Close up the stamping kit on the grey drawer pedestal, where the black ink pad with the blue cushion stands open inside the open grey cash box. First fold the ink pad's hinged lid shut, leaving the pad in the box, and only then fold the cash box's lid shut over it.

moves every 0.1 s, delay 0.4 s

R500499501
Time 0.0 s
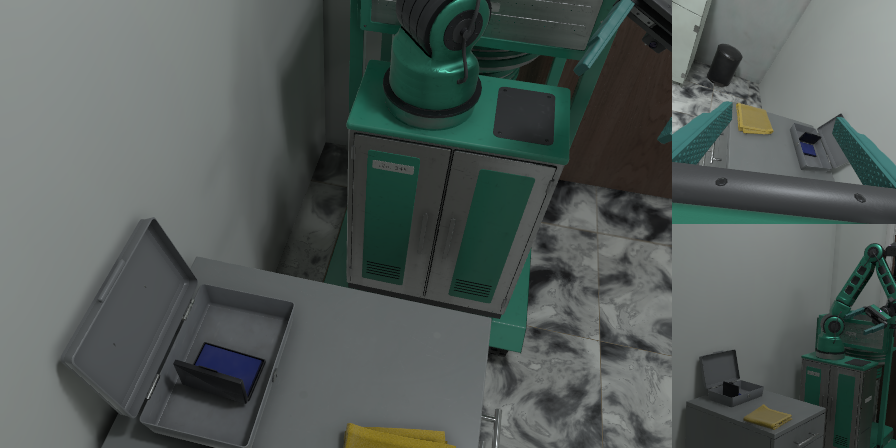C550 R593625399440529426422458547128e598536497

hold
R501501501
R501503500502500500500
R501506498503500500500
R501509496504500499500
R502511495505499499500
R501514494506499498500
R502517494507499498500
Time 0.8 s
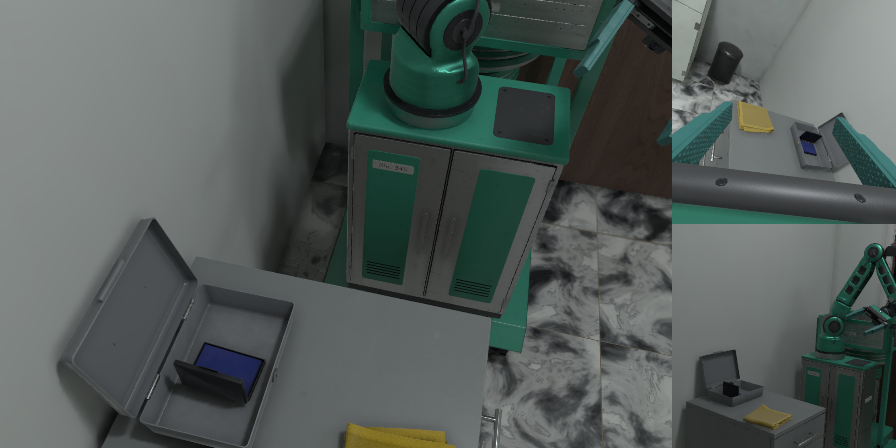C550 R593627399440531426422457546128e598536496

R503520494509499498500e502500488
R503522493510499497500
R504524493510499496500
R505526493511498495500
R506527494512498495500
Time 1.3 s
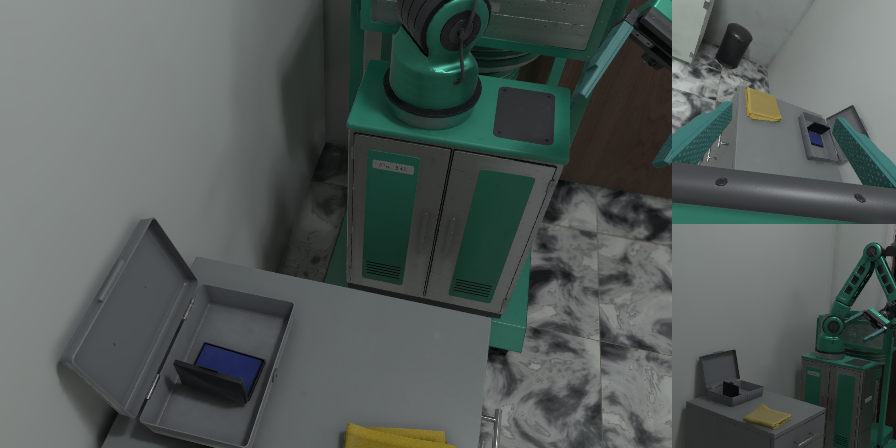C550 R594635395441540430420455540128e597535493

R507528494513498494500e500499483
R509529495513497493500e500499483
R510529496513497492500e498498480
R511530496513498490500e497499478
R509526494511500489500e498499477
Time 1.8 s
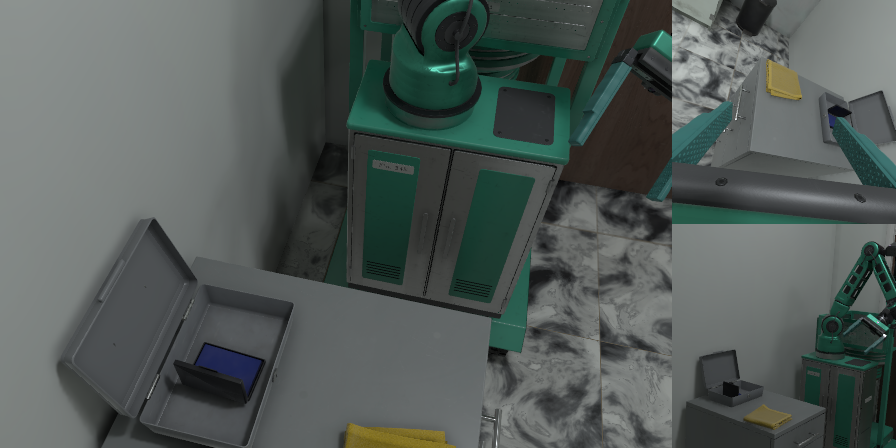C550 R596649391447558438416454529128e596534486

R501520490507505488500
R490513485501512489500
R482509482498517490500
R479508482497518491500e506505473
R476509481497519491500e505505470
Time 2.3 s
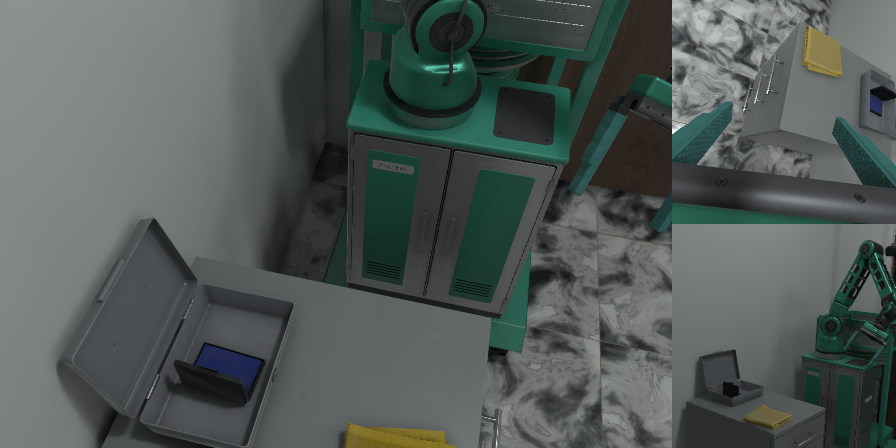C550 R601665387460578452409464518128e594533479

R475509481496519490500e505506470
R474509481495520491500e505507471
R472509481495521490500
R472509483496521491500
R469509483495522491500
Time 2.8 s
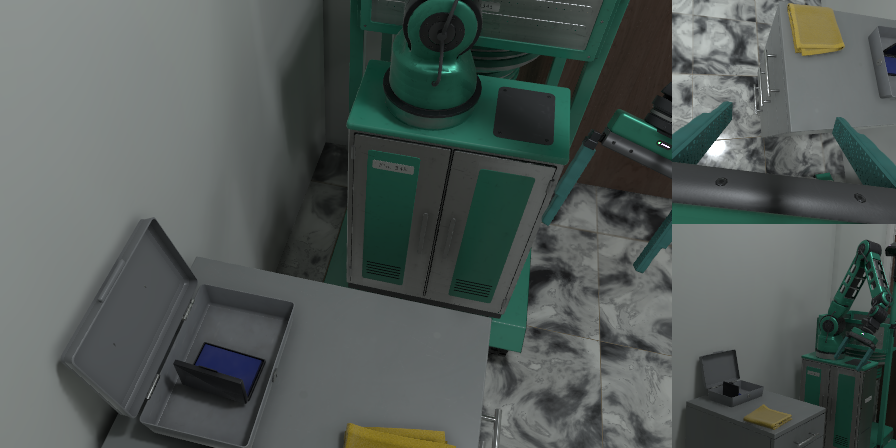C550 R590671377460583462414481548128e593534468

R469509484495522491500e498508466
R467508485495522490500e494507464
R466508485495523490500e494508465
R466508487494523491500e495509465
R464509487494523491500e493510465
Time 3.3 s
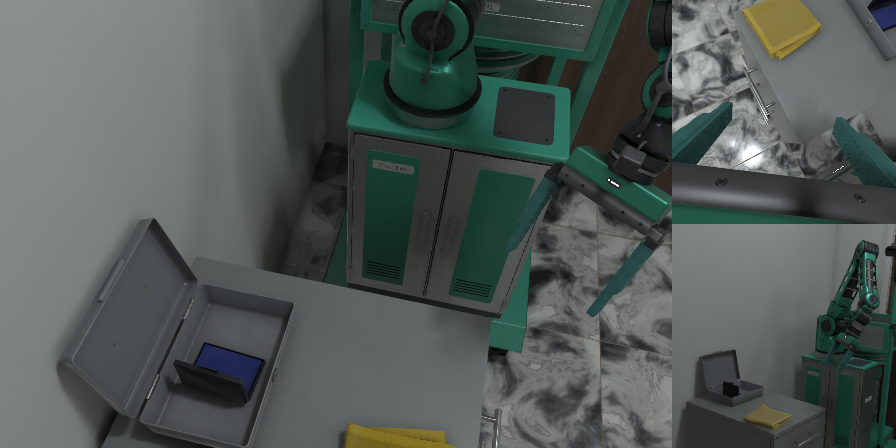C550 R574676367461587470439501579128e592535457

R462508489494524491500e491510464
R462508490494524492500e490510465
R462508491494523492500e488511465
R461507493494524491500e486511466
R461506495494524492500e484510468
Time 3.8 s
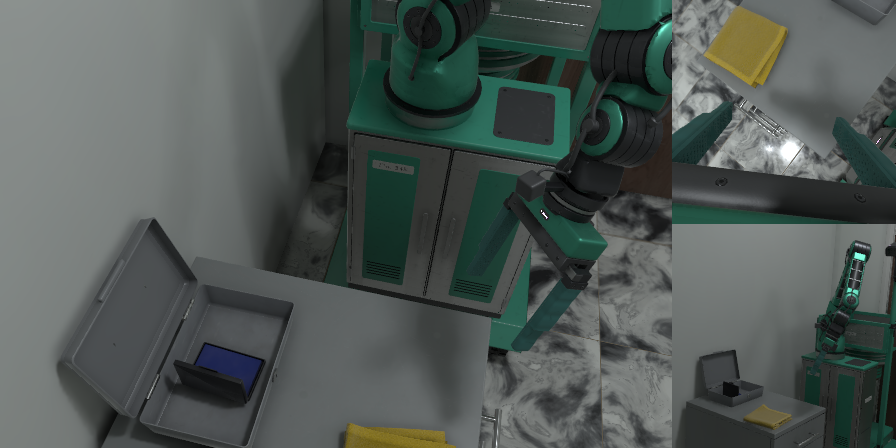C550 R557681360465591476475516596128e585536444

R461506496494523492500e483511468
R462506497494522493500e482511469
R462506498493523493500e480511470
R462506500493523493500
R461504501494522493500
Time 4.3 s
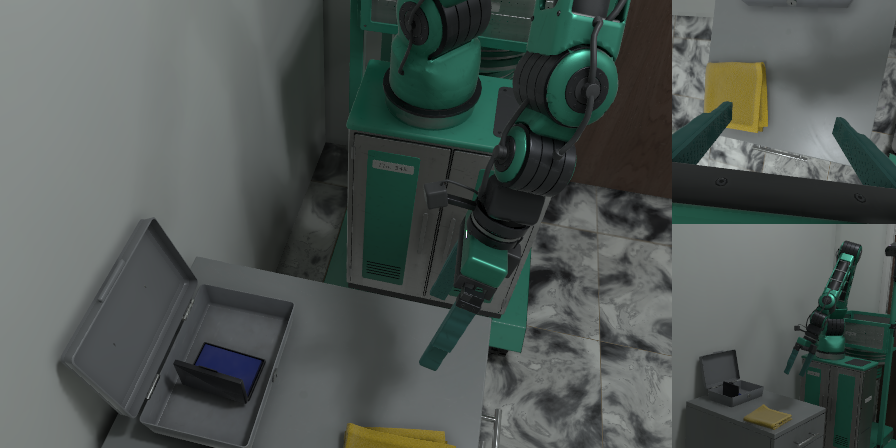C550 R533686355470594481528528592128e575538433

R463504502494521493500
R463504504494521493500
R465504505494520494500e475511477
R465503506495520494500e474511479
R467503506495519494500e476512480
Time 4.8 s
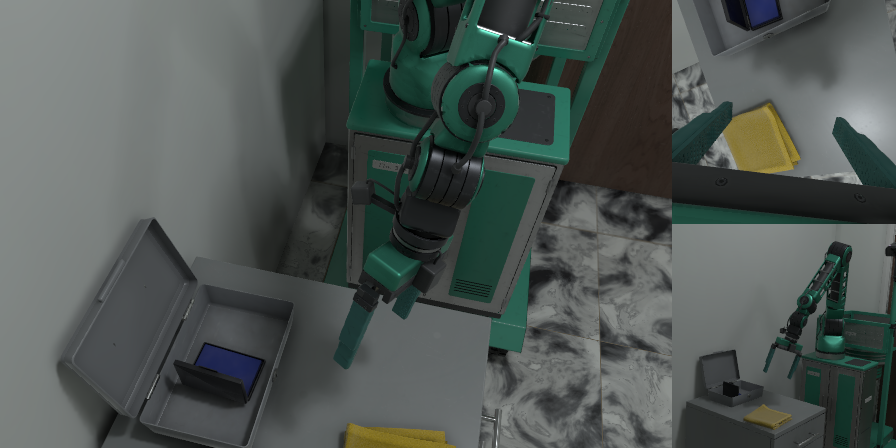C550 R512690354475595481566531568128e564539425

R468503507495519495500e477512481
R470502507495517495500
R471502508495516495500
R472501509495516496500
R475501508495515496500
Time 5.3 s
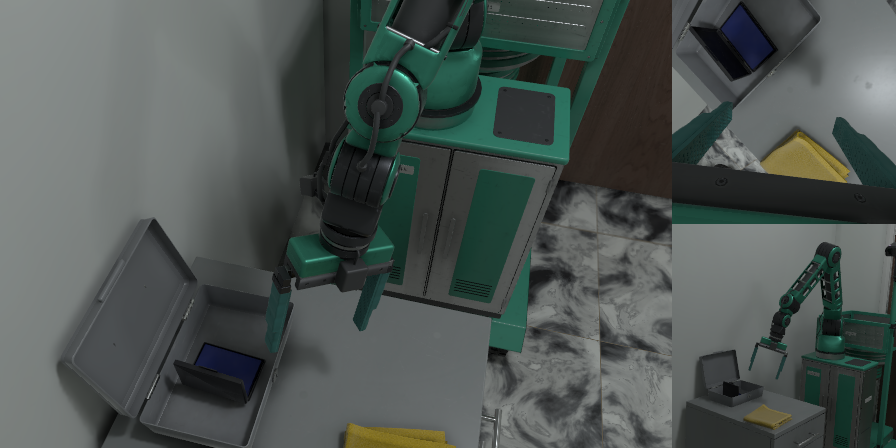C550 R495692356479596480588527539128e551541420

R477501508496513496500
R478501509497512497500
R481500508497511497500
R482500508496511497500
R484500507497509498500
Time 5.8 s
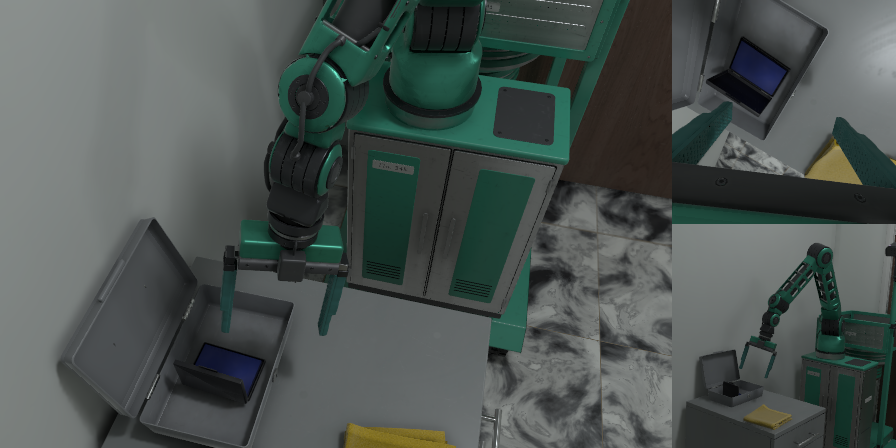C550 R478694361481596478598521505128e540542419

R486500507498508498500e485509490
R489500506498507498500
R491499505498505499500
R493499504498504499500
R495499504499503499500
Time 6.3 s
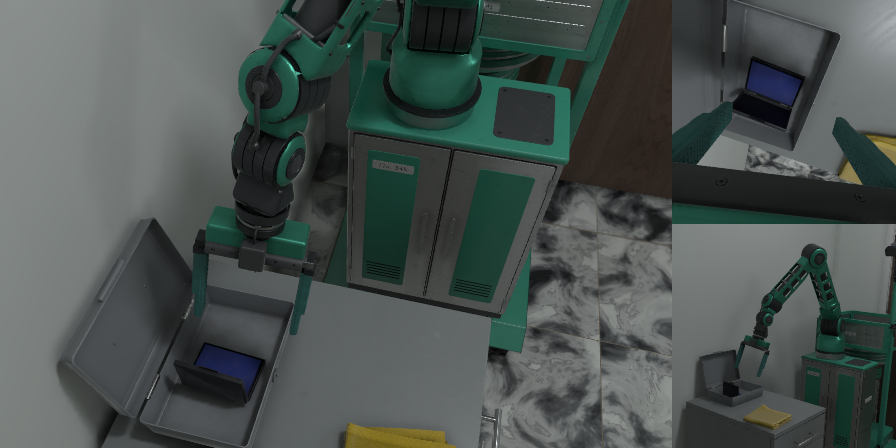C550 R469695365481595476598515485128e533544418

R497499503
R499499501500501500500
hold
hold
hold
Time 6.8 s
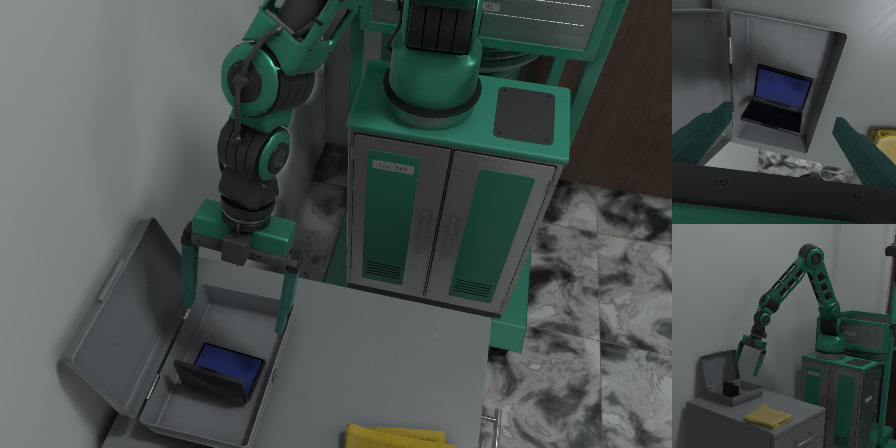C550 R464695367482595475596512476128e529544419

hold
hold
R500498502
R500497502
hold
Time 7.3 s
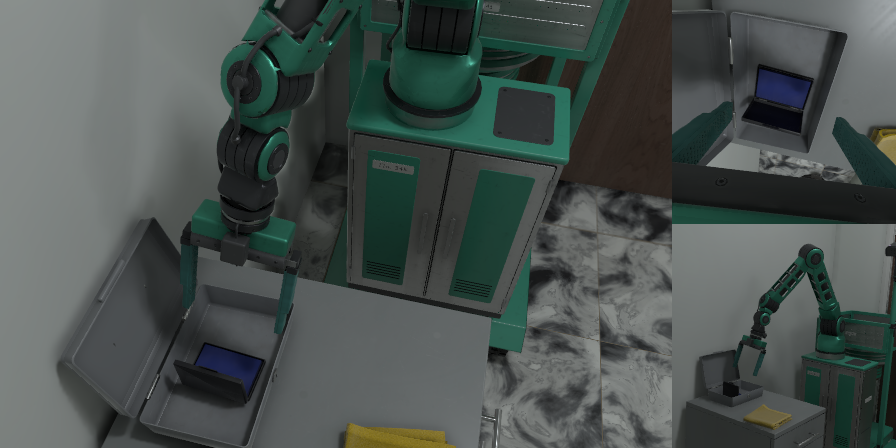C550 R464695367481595475596512475128e529544419

hold
R496502493500500500460
R491504484500500500460
R488506478500500500460
R487505477500500500460
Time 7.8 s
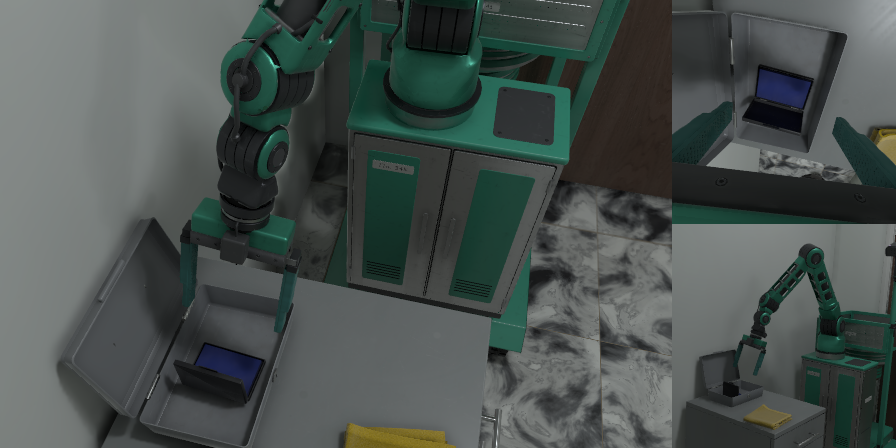C550 R464695367481595475596512475128e529544420

R488506478500500500460
R487506477499500501460
R487506477499500501460
R487507478500500500470
R490514482
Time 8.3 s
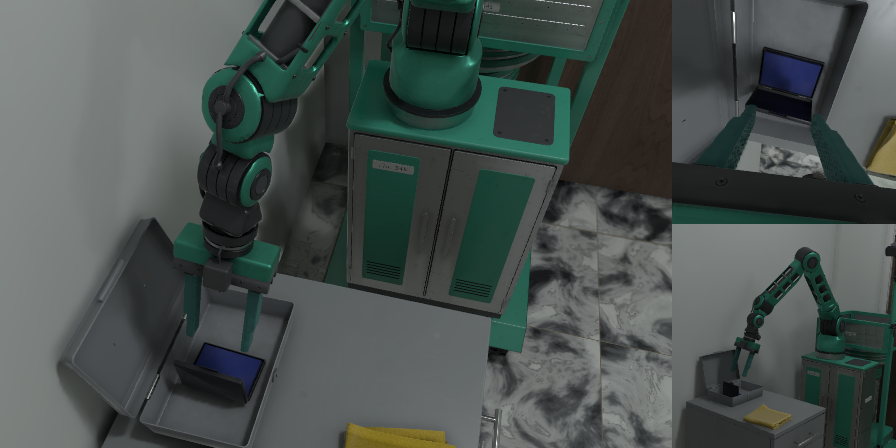C550 R459698358482595476596512475070e526549413

R494521487
R496527491
R498528496
R503519509
R507508521
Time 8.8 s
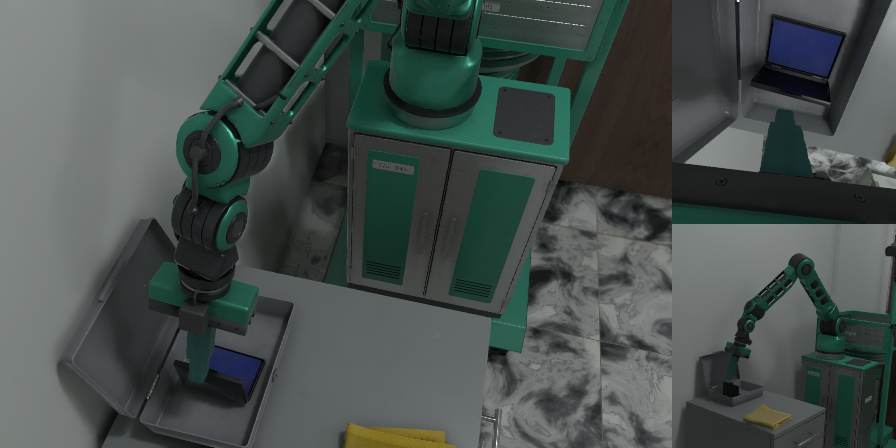C550 R453703346482595476596512475000e521557405

R509501527
R509502528
R508506527
R508511525e498512490
R506514519
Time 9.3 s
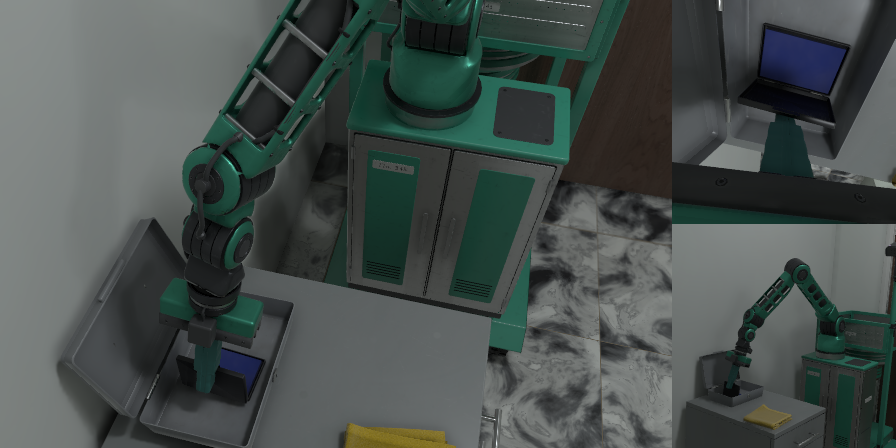C550 R453714348481595476596512475000e518563400

R504514513
R502514509
R501513505
R501511503
R501510503
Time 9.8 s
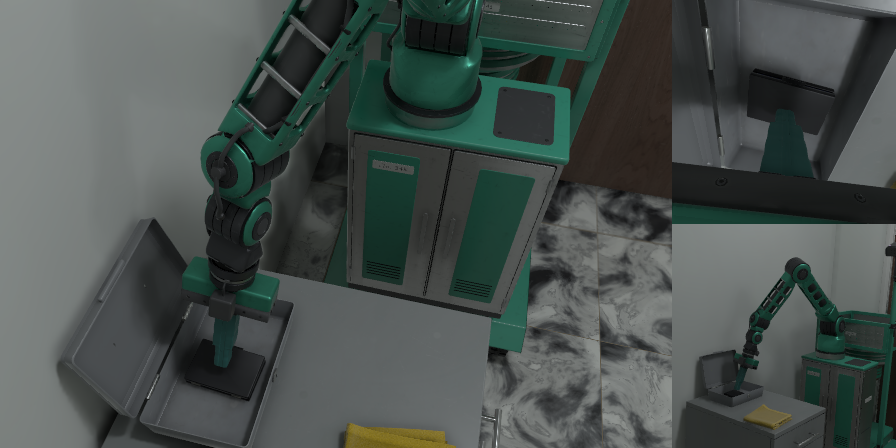C550 R457720361481595475596513475000e518562401

R501509503
hold
hold
R501498503
R501486503501500500512
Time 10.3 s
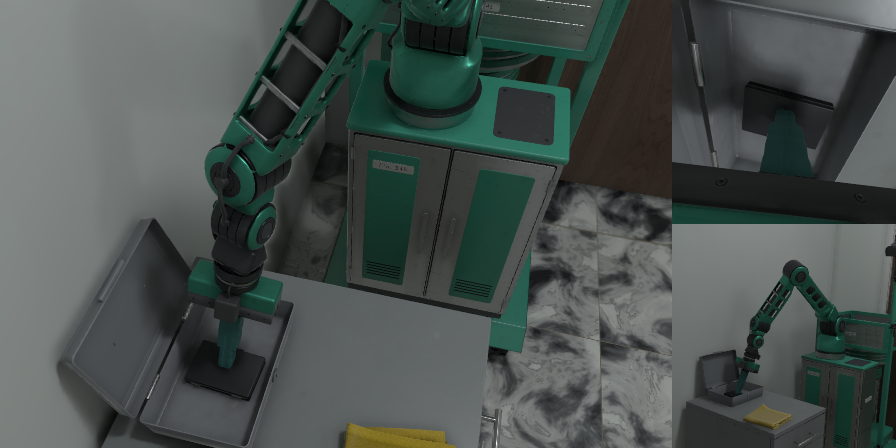C550 R458725363481595475596513475000e517566398

R500468503
R499456504500500501524
R495451508502500504500
R490452511505500507513
R486451514506501510500
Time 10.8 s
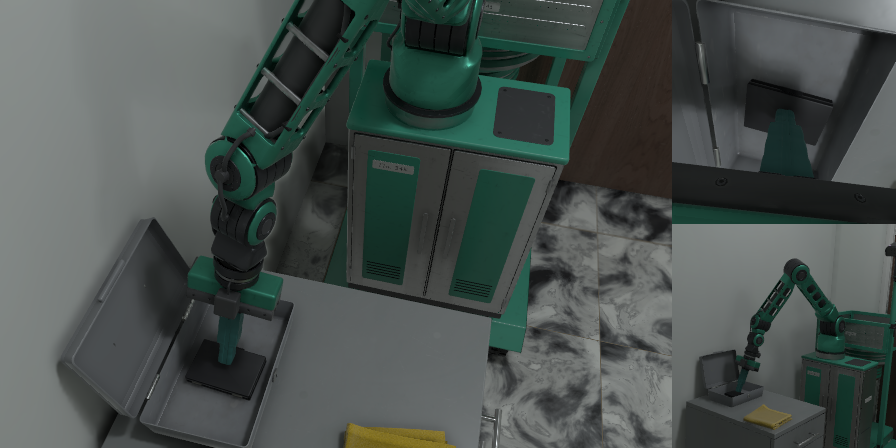C550 R458722363481595475596513475000e517564400

R485451515506502511513e528486510
R484452516507502511500
R483454515507501511510
R478456516507501512500
R474464516506501511500
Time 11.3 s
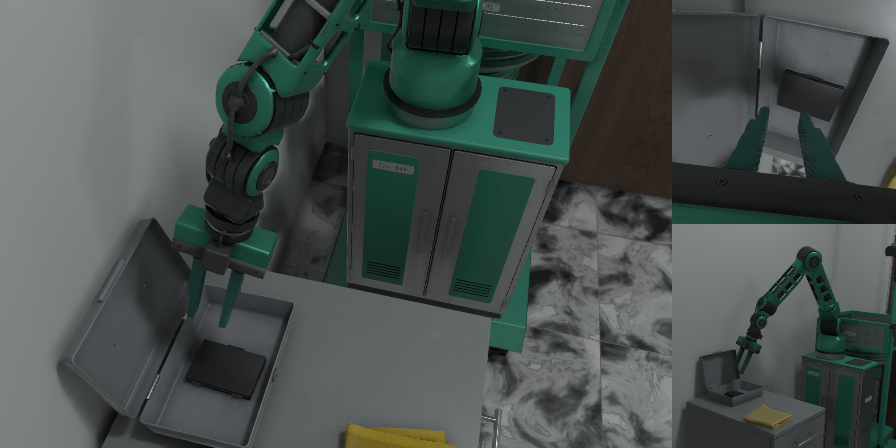C550 R453695369470594482594525476049e528548414

R469482513505501509500
R466497511504501507500
R476511507
R489516505
R497516502500500501500
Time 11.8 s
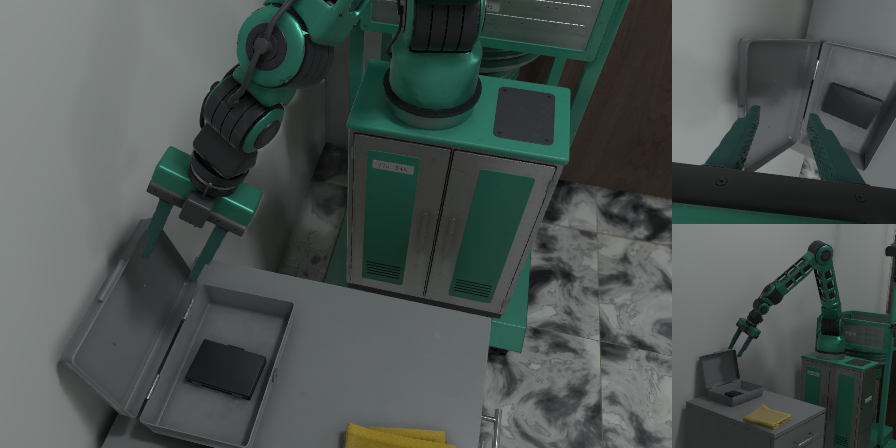C550 R442674377452588493586545478060e539539424

R499512501
R502508501
hold
hold
hold
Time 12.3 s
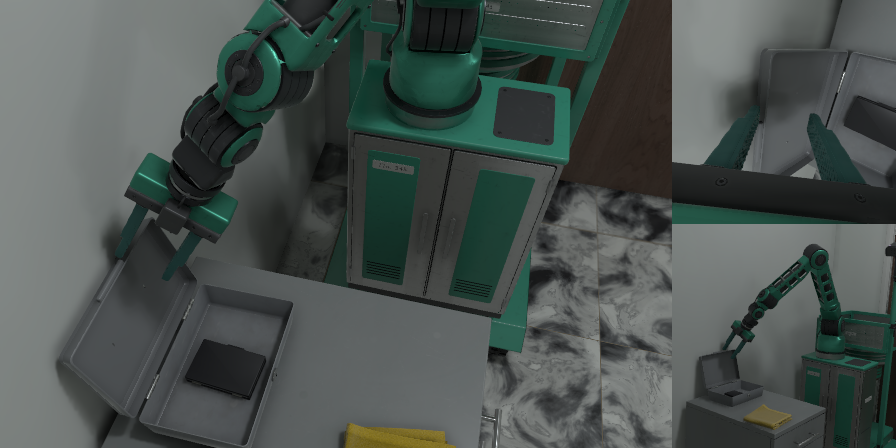C550 R433680379448585496584551479060e536544417

R508502499501500501500
R514501497503501504500
R521501495504502507500
R524502495504502508500
R527503494505501509500
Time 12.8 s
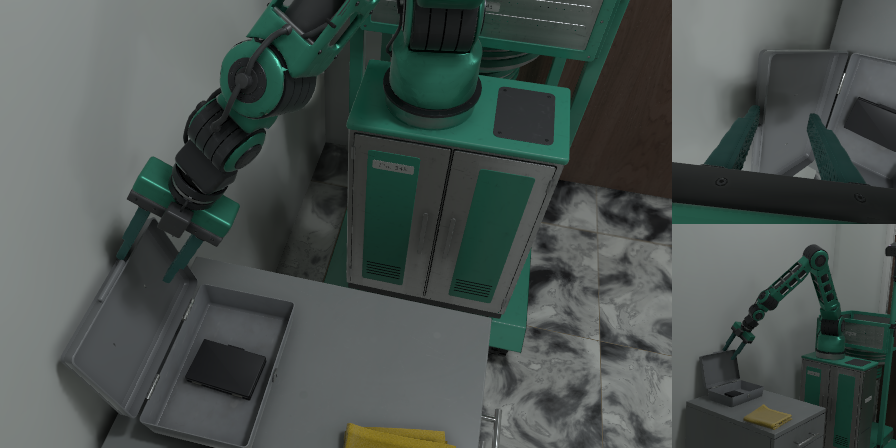C550 R433681379447585496583551479061e536545416

R525505494505501509500
R526507494504502509500
R524508494503502508500
R524510494504501509500
R522511495503501508500
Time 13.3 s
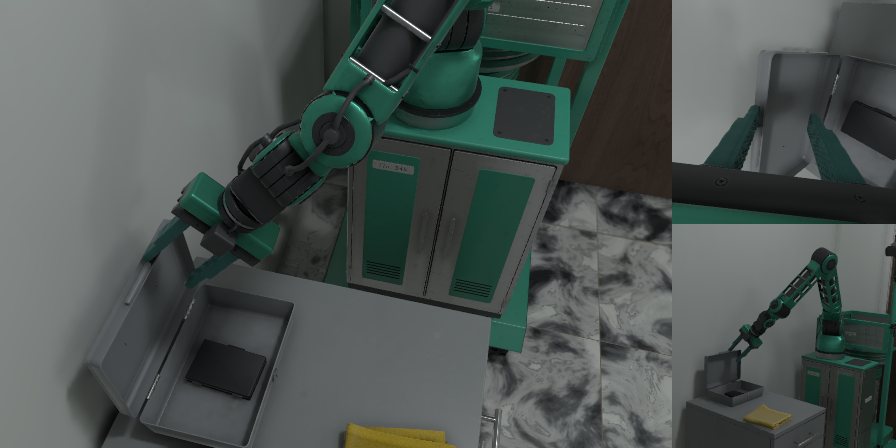C550 R443680377432574506572567482061e549549409

R519510496503501507500
R513508497501501504500e517528480
R511504498500500501500
R510499498
R506497499
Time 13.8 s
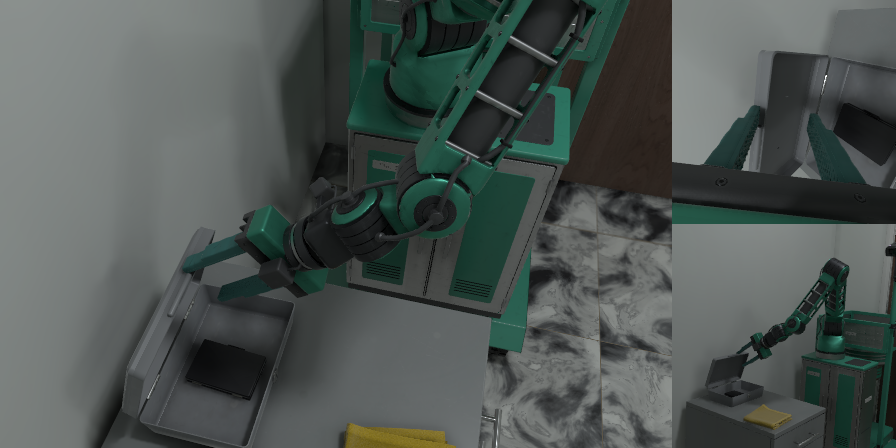C550 R455682374421559514558580485061e567561398

R503499500
R504504500499500497500
R507510499498499494500
R512518498496498490500
R515524498495498488500
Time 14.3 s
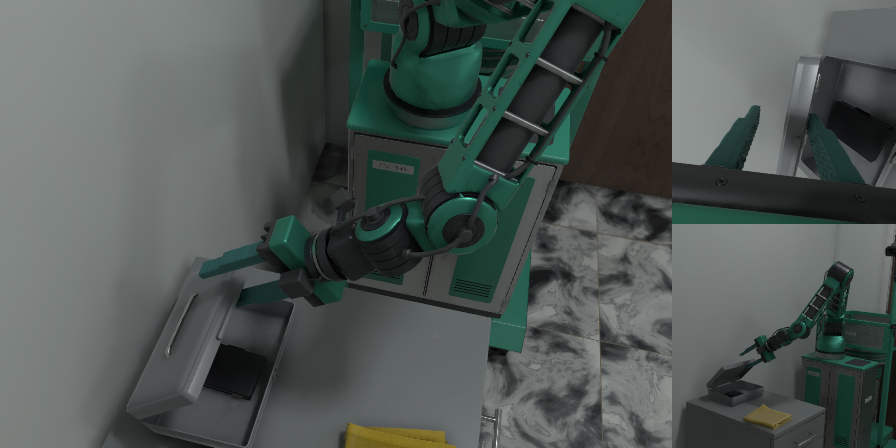C550 R460684372419556515554583486060e573565396

R516527498495498488500
R516529497495497488500
R515528498495498490500
R512525498496499492500
R510520499
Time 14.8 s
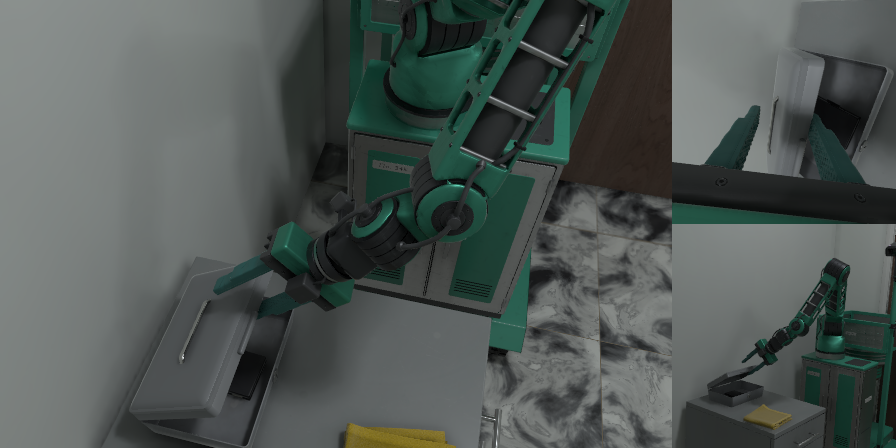C550 R465692371426567511565574483060e568561398

R510514499499499498500
R511508498
R510502499
R507499499
hold
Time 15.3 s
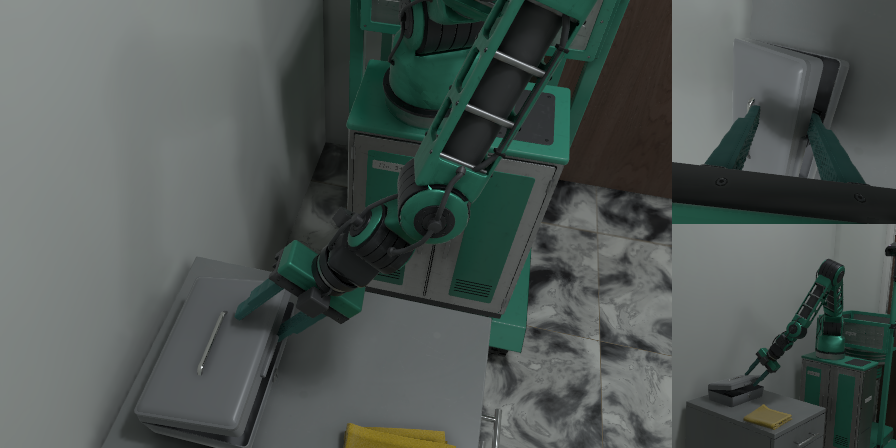C550 R473707369437578503576562481060e563562396

hold
hold
R506487501
R512476500499500499519
R515469499497500494500
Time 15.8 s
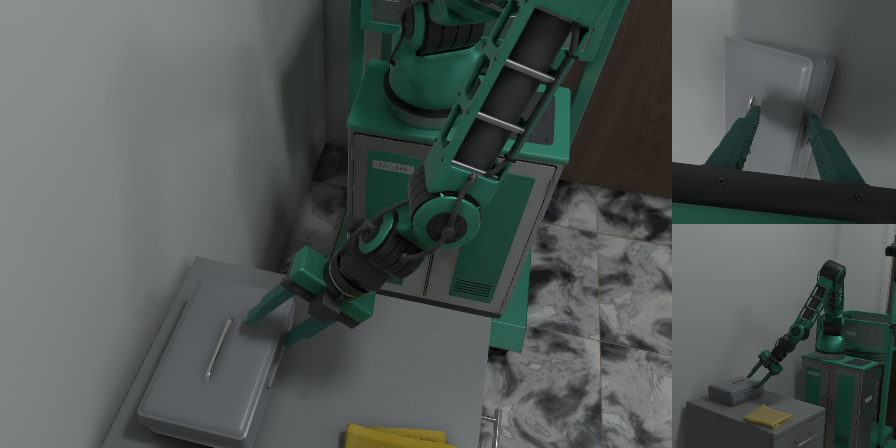C550 R476709368438578503576562481060e565564396

R515467497495499489540
R515465496493499485500
R515468495492498484520
R514469495492498484500
R514471495493499485508
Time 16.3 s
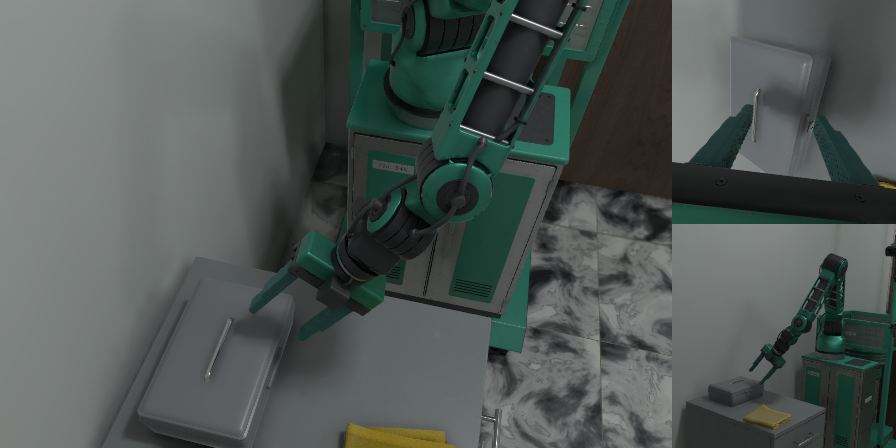C550 R481699368442582500580556479092e564555403

R511477496494499488500
R507484498496499492500
R504492499498500496500
hold
R501499500
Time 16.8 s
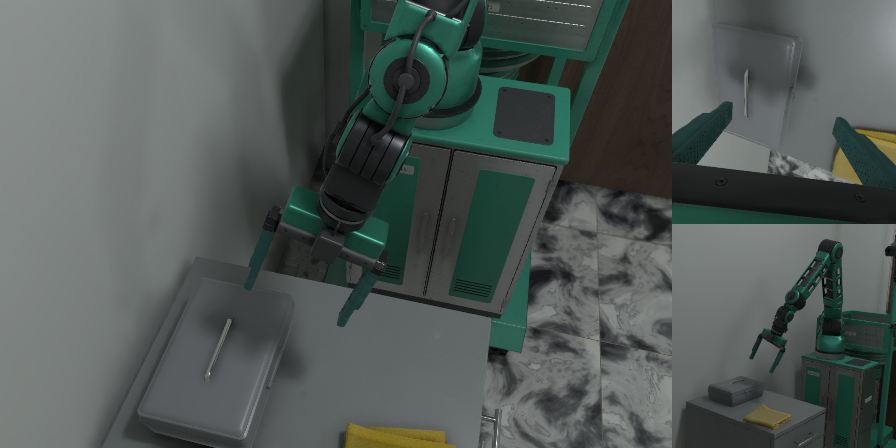C550 R488683365467593486592529475128e551536429

hold
hold
hold
hold
hold
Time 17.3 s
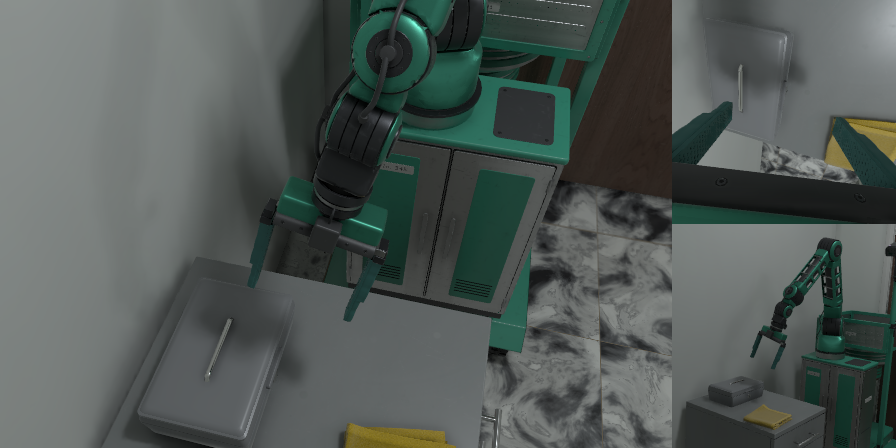C550 R490680364472594484594524475128e548534434

hold
hold
hold
hold
hold
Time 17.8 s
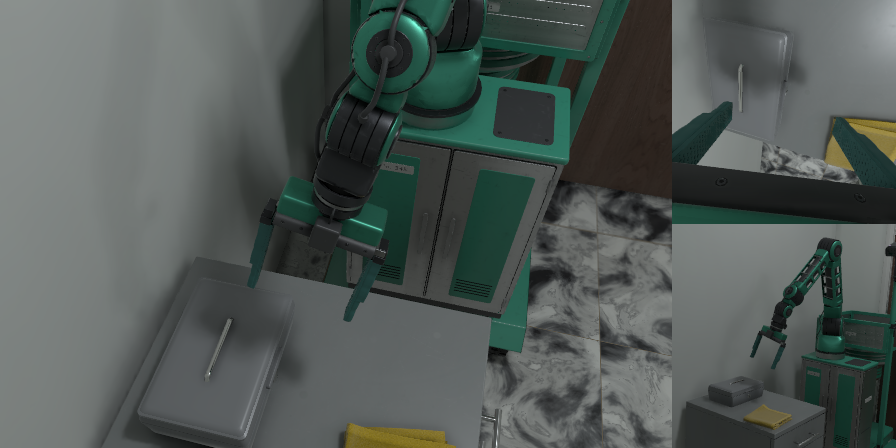C550 R490680364472594484594524475128e548534434

hold
hold
hold
hold
hold
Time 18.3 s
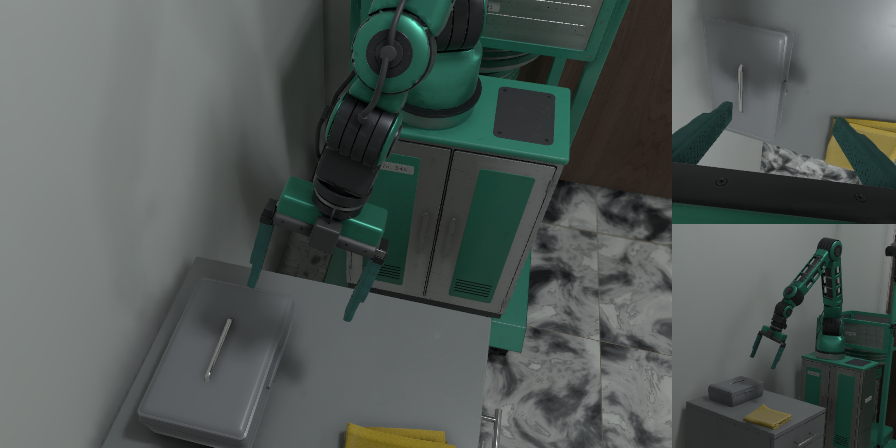C550 R490680364472594484594524475128e548534434

hold
hold
hold
hold
hold
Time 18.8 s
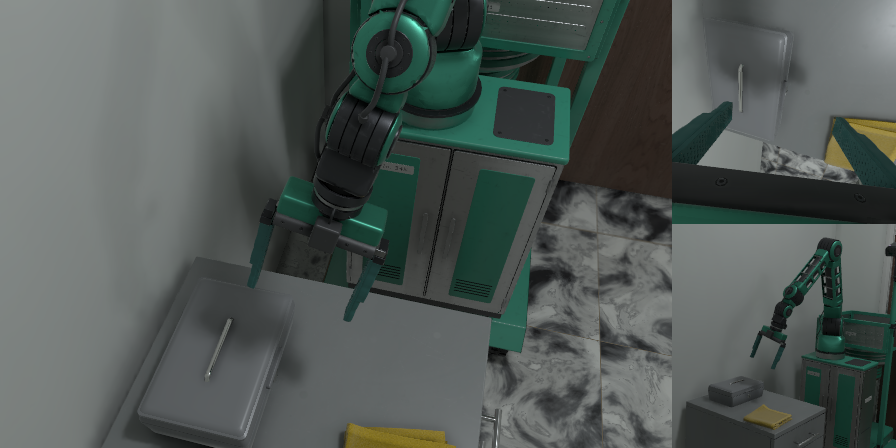C550 R490680364472594484594524475128e548534434

done
